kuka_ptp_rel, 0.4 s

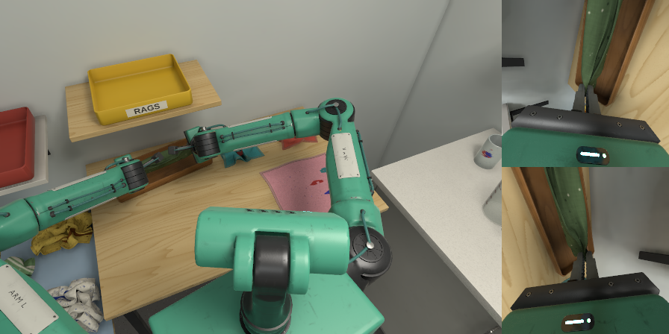R joints 98 36 -105 103 44 -64 -8, 732 -148 113, 75 0 -66, 66 0 75, 5. L joints 106 25 -115 100 49 -63 3, 726 79 112, 75 1 -66, -66 0 -75, 4. Torso joints 620. Base. Camera -78 112 921, 57 -36 -74, -53 -85 1

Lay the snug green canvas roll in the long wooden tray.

R: PTP_REL {A1 -1.36, A2 -2.48, A3 -0.50, A4 -6.75, A5 5.17, A6 2.97, A7 -4.56}
R: GRIP(0.0)
L: PTP_REL {A1 -2.43, A2 -2.07, A3 -0.02, A4 -7.49, A5 5.12, A6 3.35, A7 -6.01}
L: GRIP(0.0)
SET_torso({t1 3.7})
